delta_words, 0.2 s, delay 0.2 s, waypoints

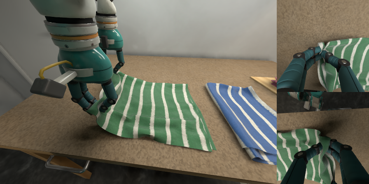R -98 182 157, -6 100 2, -99 -6 13, 0, tips 0 -6 146, 12 8 147, -12 10 147. L -102 177 348, -6 100 6, 99 7 -14, 0, tips 0 3 145, 12 -10 148, -12 -9 148. Base. Head 31 40. Camera 1053, 0 64 76, 100 0 0

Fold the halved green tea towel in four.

R right 5 up 9 near 1 tipleft 2t500518490i500485494m500484493 L right 6 up 9 near 1 tipleft 2t500482491i500515493m500516492 B500500500 E499500
